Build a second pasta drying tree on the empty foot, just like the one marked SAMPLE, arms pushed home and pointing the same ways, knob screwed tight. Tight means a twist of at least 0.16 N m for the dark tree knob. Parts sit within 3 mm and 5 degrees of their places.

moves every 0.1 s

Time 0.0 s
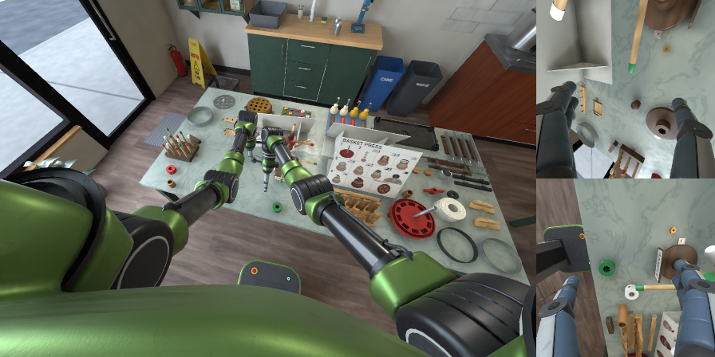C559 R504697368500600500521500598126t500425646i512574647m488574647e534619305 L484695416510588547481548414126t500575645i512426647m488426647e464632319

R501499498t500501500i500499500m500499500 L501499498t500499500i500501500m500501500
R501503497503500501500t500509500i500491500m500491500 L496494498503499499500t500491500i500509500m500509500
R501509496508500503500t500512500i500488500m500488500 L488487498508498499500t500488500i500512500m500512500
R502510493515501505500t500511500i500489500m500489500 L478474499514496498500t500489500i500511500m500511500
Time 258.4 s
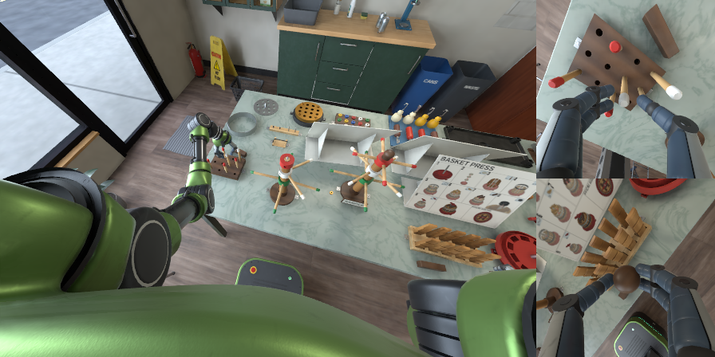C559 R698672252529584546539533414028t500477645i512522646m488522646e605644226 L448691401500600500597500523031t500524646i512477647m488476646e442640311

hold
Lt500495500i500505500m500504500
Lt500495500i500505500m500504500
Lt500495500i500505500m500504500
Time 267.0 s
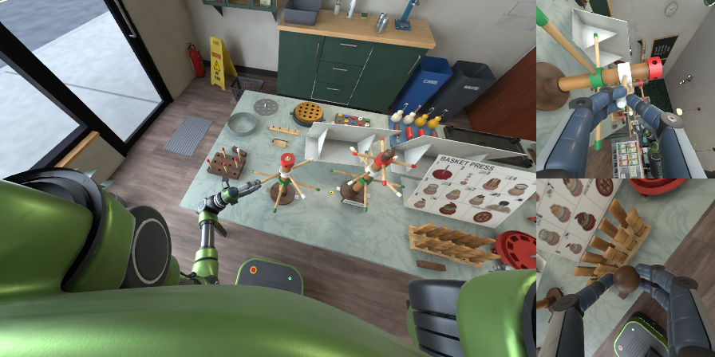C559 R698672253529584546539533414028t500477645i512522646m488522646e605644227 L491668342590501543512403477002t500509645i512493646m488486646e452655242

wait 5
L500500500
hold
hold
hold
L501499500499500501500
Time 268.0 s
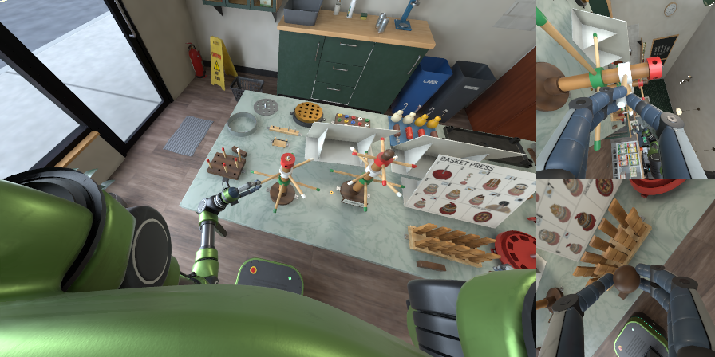C559 R698672253529584546539533414028t500477645i512522646m488522646e605644227 L491668342590501543512403477002t500509645i512493646m488486646e452655243

L502497501499500502500
L503495501498500503500
L504496502
L506497502499500502500t500494497i500499501
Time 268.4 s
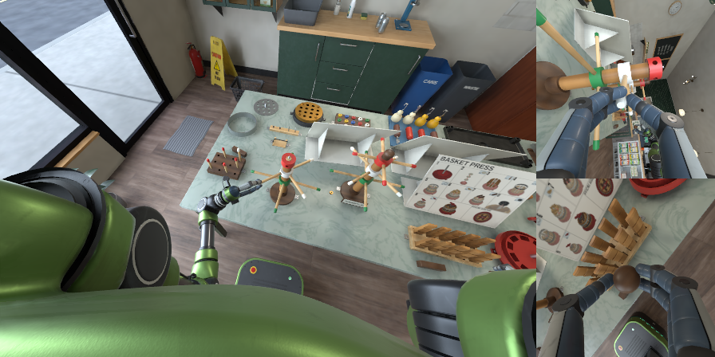C559 R698672253529584546539533414028t500477645i512522646m488522646e605644227 L492667343590504543515403479002t500509645i512493646m488487646e453655242

L506499503i500500501m500508497
L506500503t500494497i500501500
L504502503501500498500i500503499
L501503502502500496500
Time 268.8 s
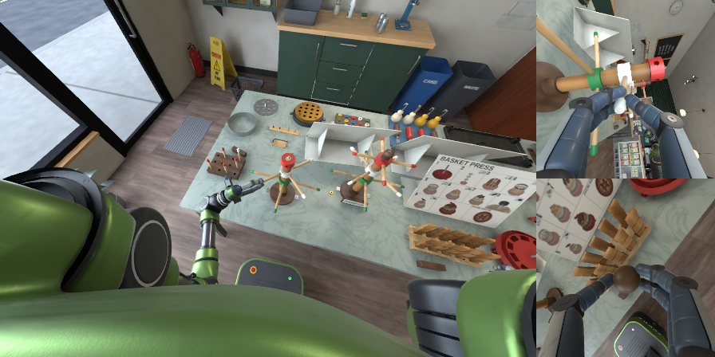C559 R698672253529584546539533414028t500477645i512522646m488522646e605644227 L494667344590504543514403478000t500506644i512493646m488489645e452655242

L499503500t500495498i500505498m500504499
hold
L499501499
hold
L499500500
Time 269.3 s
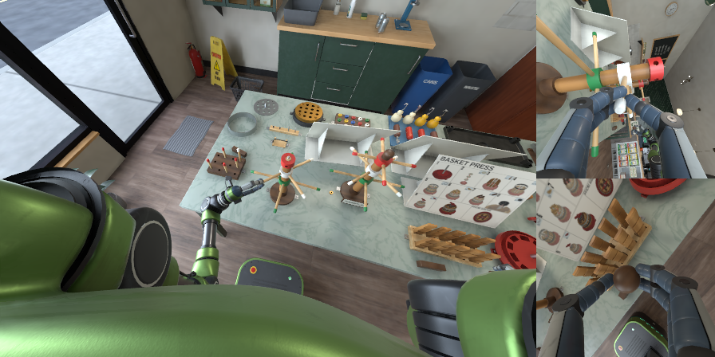C559 R698672253529584546539533414028t500477645i512522646m488522646e605644227 L494668344590501543512403477000t500507644i512493646m488489646e451656243

hold
Lt500496498i500503498m500503499
Lt500504500i500496500m500497500
Lt500514501i500486500m500490501
Lt500519502i500482501m500487501
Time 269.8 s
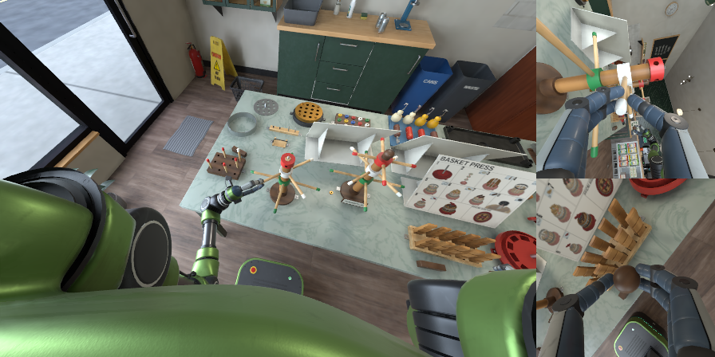C559 R698672253529584546539533414028t500477645i512522646m488522646e605644227 L494668344590501543512403477013t500515645i512486646m488483646e451656243

Li500484501m500489501
Lt500508500i500492500
Li500497500
Lm500499500
hold
L499501499
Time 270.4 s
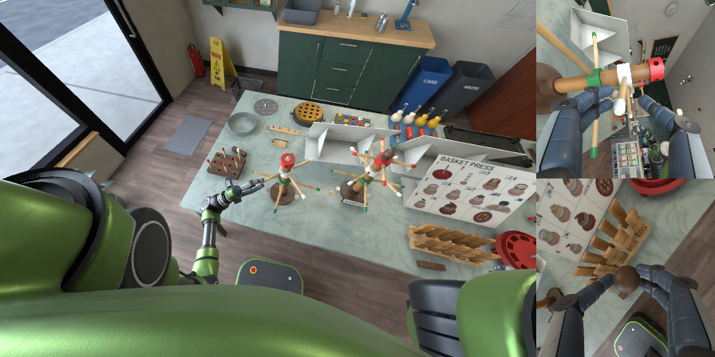C559 R698672253529584546539533414028t500477645i512522646m488522646e605644227 L494668344590501543512403477034t500526645i512475647m488475647e451656243

L497501498
L491500495
L484499491
L476499487
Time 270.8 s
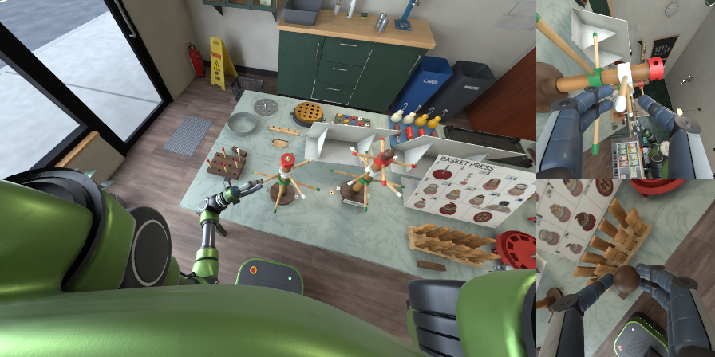C559 R698672253529584546539533414028t500477645i512522646m488522646e605644227 L492668343590501543512403477034t500526645i512475647m488475647e452655242

L470500488502498502500
L465502500505493508500
L464503519510486516500
L467505541515479524500
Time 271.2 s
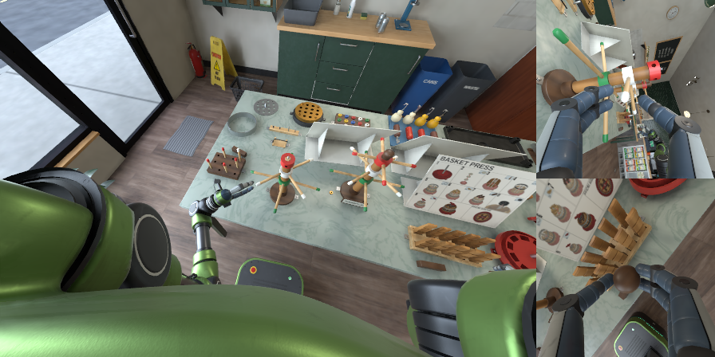C559 R698672253529584546539533414028t500477645i512522646m488522646e605644227 L481668342587505550521406473034t500526645i512475647m488475647e455655242

L472507558519475530500
L477509569521472533500
L480509573521471534500
L481510574521471535500
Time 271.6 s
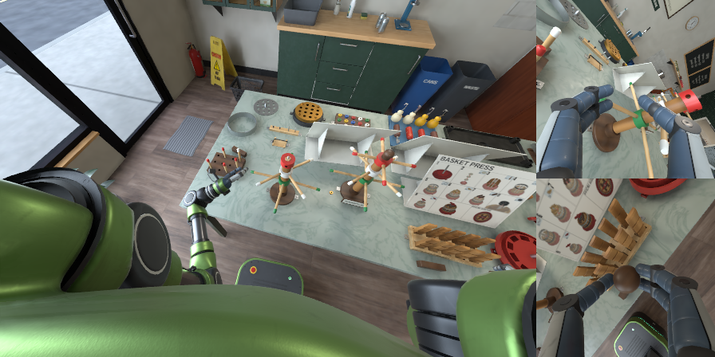C559 R698672253529584546539533414028t500477645i512522646m488522646e605644227 L473671364563518576561428466034t500526645i512475647m488475647e453656248

L481510573521472535500
L482511573521472536500
L482514572520472536500
L483518570519473536500
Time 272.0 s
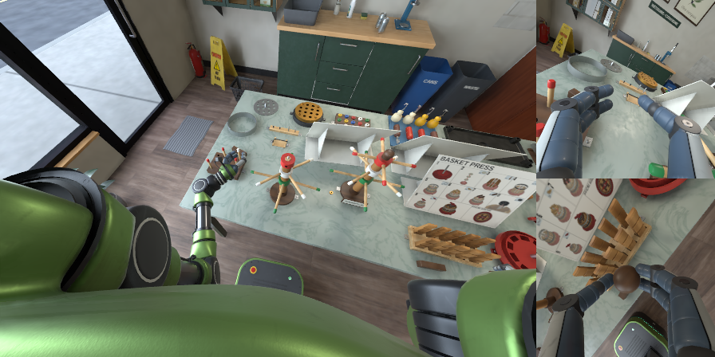C559 R698672253529584546539533414028t500477645i512522646m488522646e605644227 L467675390528514595592467478034t500526645i512475647m488475647e450657258

L485523560516477532500
L490531542510484523500
L494537523505491513500
L497538509
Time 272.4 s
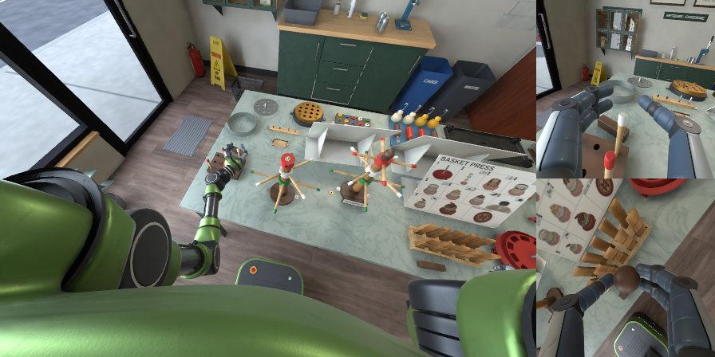C559 R698672253529584546539533414028t500477645i512522646m488522646e605644226 L462684407504504600600498496034t500526645i512475647m488475647e448656270

L499534502500498502500
L500528500
L500522499
L499513499
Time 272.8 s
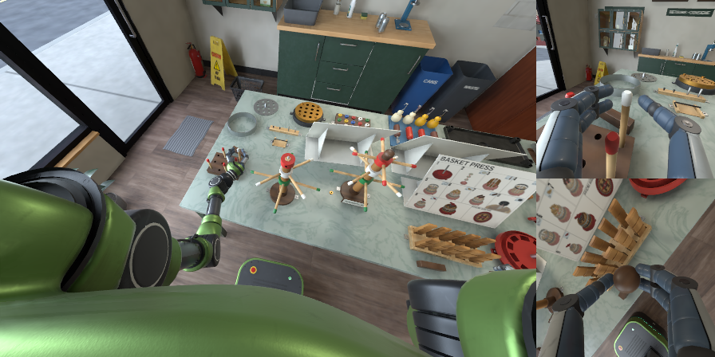C559 R698672253529584546539533414028t500477645i512522646m488522646e605644227 L462694408502503600600500498034t500526645i512475647m488475647e448656275

hold
hold
hold
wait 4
L499499498501500500500
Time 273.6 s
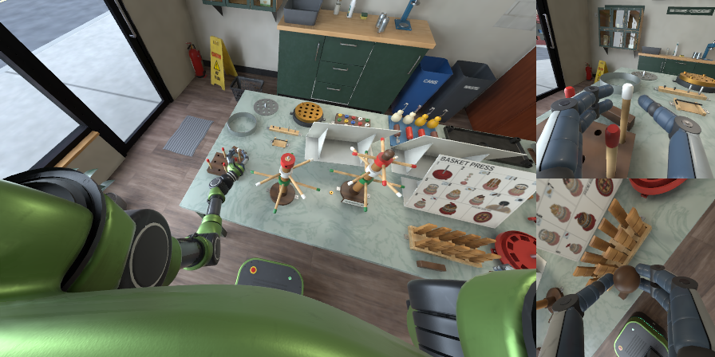C559 R698672253529584546539533414028t500477645i512522646m488522646e605644227 L462696407502504600600500498034t500526645i512475647m488475647e448655275

hold
hold
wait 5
Lt500496500i500505500m500505500
hold
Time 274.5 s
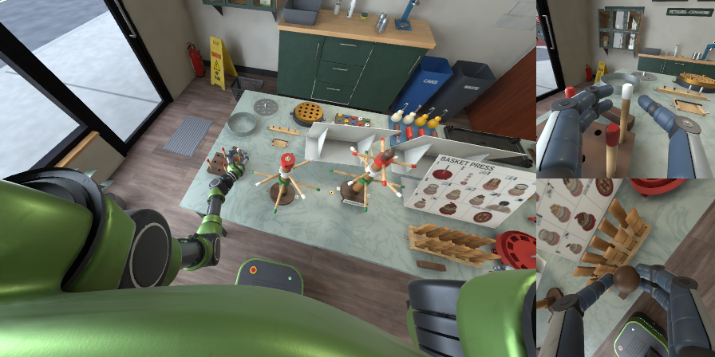C559 R698672253529584546539533414028t500477645i512522646m488522646e605644227 L462696407502503600600500498033t500525645i512476647m488476647e448655275

Lt500496500i500505500m500505500
Lt500496500i500505500m500505500
Lt500496500i500505500m500505500
Lt500496500i500505500m500505500
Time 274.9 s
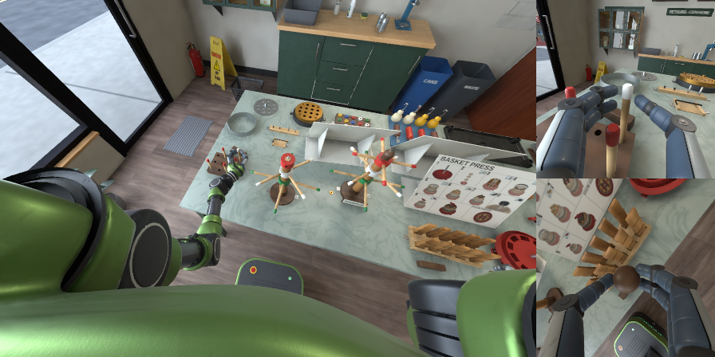C559 R698672253529584546539533414028t500477645i512522646m488522646e605644227 L462696407502503600600500498021t500520645i512482647m488482647e448655275

Lt500496500i500505500m500505500
Lt500496500i500505500m500505500
Lt500496500i500505500m500505500
Lt500496500i500505500m500506500
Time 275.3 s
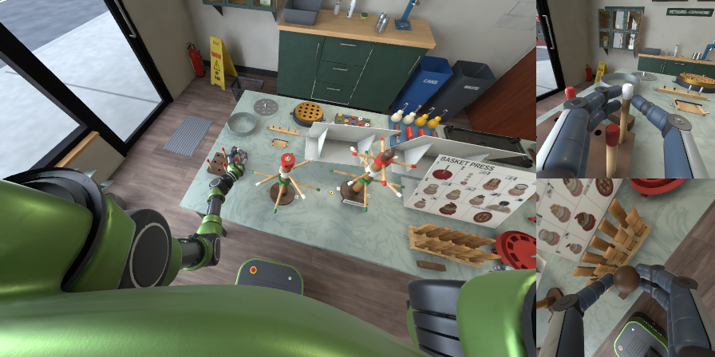C559 R698672253529584546539533414028t500477645i512522646m488522646e605644227 L462696407502503600600500498011t500516645i512487647m488488647e448655275

Lt500501500i500501500m500506500
Lt500498499i500502499m500502499
Lt500494498i500505498m500503498
Lt500490496i500507497m500505497
